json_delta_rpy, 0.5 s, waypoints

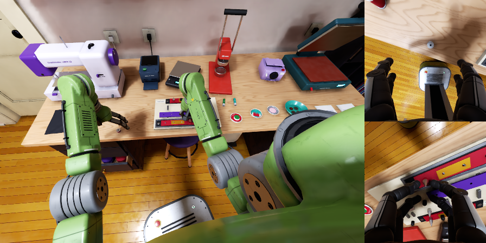R 494 -236 46, 10 -9 -99, 67 75 0, 19, tips 18 -17 146, 18 18 147, -18 17 147, -18 -17 146. L 535 146 95, 0 0 -100, 0 -100 0, 126, tips 18 74 147, 18 -74 147, -18 -74 147, -18 74 147. Camera 99 -27 677, 51 -21 -84, -37 -93 0

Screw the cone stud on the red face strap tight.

{"right": {"position": {"x": 3.2, "y": 17.9, "z": 0.1}, "rotation": {"roll": -0.1, "pitch": -0.2, "yaw": 64.5}, "thumb": {"thumb_x": 0.0, "thumb_y": 0.4, "thumb_z": 0.0}, "index": {"index_x": 0.0, "index_y": 0.2, "index_z": -0.5}, "middle": {"middle_x": 0.0, "middle_y": 0.0, "middle_z": -0.2}, "ring": {"ring_x": 0.0, "ring_y": 0.4, "ring_z": 0.2}}, "left": {"position": {"x": 0.1, "y": -0.1, "z": 0.1}}}
